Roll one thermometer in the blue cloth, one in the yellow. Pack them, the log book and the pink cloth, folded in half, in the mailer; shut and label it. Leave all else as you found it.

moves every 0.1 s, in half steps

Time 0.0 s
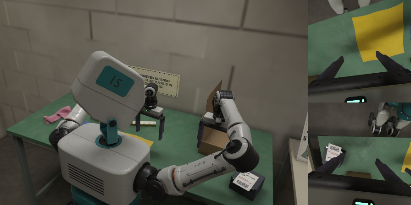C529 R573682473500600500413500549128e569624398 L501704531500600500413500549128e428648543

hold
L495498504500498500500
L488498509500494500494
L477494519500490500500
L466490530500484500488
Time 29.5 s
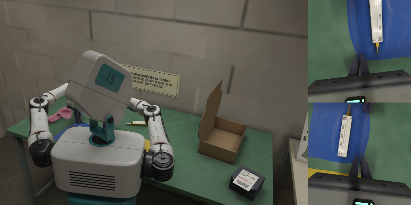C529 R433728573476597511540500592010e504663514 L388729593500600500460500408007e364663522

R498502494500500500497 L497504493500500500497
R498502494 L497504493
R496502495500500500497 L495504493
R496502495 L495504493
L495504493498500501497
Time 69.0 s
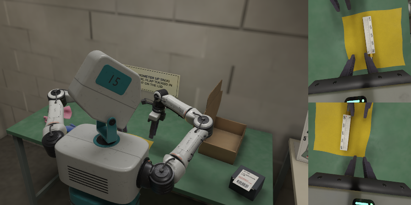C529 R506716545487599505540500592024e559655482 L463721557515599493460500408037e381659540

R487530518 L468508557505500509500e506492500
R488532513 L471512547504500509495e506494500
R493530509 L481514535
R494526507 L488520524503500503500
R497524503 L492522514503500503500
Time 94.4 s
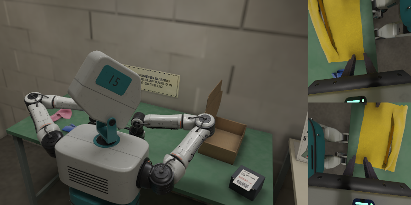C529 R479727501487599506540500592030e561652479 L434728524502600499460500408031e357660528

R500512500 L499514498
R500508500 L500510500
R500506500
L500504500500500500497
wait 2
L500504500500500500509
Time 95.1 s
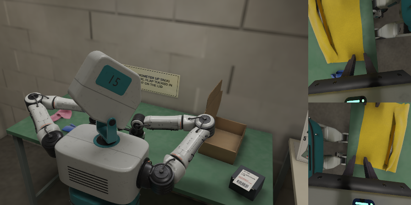C529 R479729501487599506540500592030e561653480 L434729524502600500460500408031e358660528

hold
hold
hold
hold
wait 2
R500504500500500500495 L500504500500500500495
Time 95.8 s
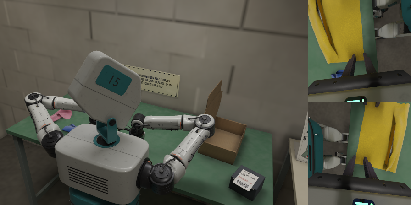C529 R479729501487599506540500592030e561653480 L434729524502600500460500408030e358660528

hold
hold
L500504500500500500497
hold
R500504500498500501497
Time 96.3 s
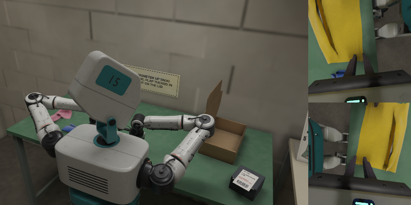C529 R479729501487599506540500592026e561653480 L434729524501600500460500408022e358660528

hold
hold
R500504500500500500495 L500504500500500500495
hold
R500504500500500500495 L500504500500500500495
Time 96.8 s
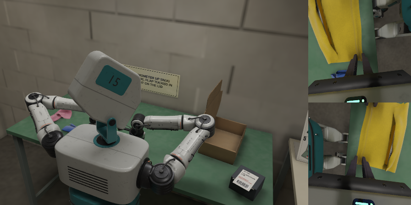C529 R479729501487599506540500592018e561653480 L434729524501600500460500408018e358660528

R501504502 L501504502
R501504504500500500496 L501504504497500499496
R502504506 L502504506
R504504505500500500497 L502504506500500500497
R504504505 L502504506
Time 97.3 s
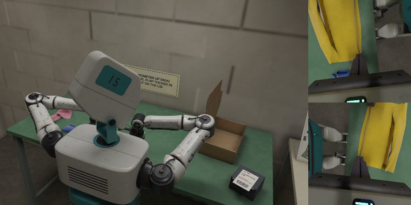C529 R480729502487599506540500592002e561653480 L434729525501600499460500408002e358660529

R504504505498500501497 L502504506500500500497
R502504506 L502504506
R502504506 L502504506
R504504505499500498504 L502504506500500500504
R504504505 L502504506
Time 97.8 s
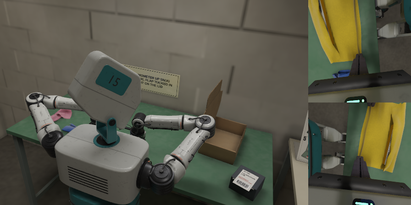C529 R480729503487599505540500592002e561654480 L435729526501600499460500408002e359660529

hold
hold
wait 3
R501498504 L501500502
R501492504 L501494504e499490498
R502482506 L502484506
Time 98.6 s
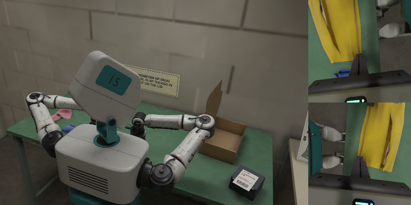C529 R481728504487599505540500592002e561653480 L435729527501600499460500408002e359660529

R505472507 L503474507
R506466511 L504470509
R507464512 L506468511
R508462516 L508466514
R508464521 L506468517
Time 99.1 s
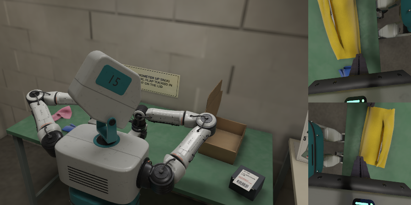C529 R482719507487599505540500592002e561650478 L436720529501600499460500408002e360656529

R508466522e499480492 L508470521
R511468524e500484494 L508472522
R512472527 L511474524
R513476529 L512478525
R514480531 L513482529
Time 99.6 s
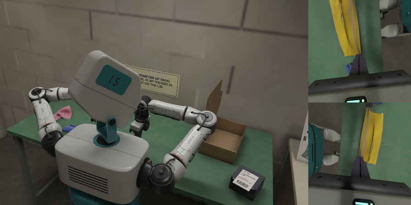C529 R485710514487599505540501592002e561647477 L439713536501600499460500408002e363654530

R515482535502500499500 L514486531
R516486537 L514490531
R516490537 L514492531
R516496537 L513496534
R517502539 L515500533e515494505
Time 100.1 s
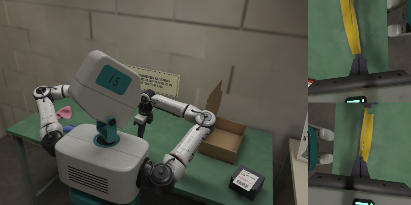C529 R489707523487599505540500592002e560648478 L442710543501600499460500408002e368653533

R517506539 L514504531
R516510537 L514508531
R515514535 L513514529
R515520533 L511518528
R514524531 L510520526
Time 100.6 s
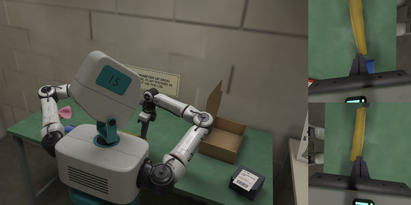C529 R494710534488599505540500592002e558651481 L446713553501600499460500408002e373653535

R512530527 L511524524
R510534522 L510528520
R509534518 L506530517
R507538512 L504532511
R504538509 L502534506
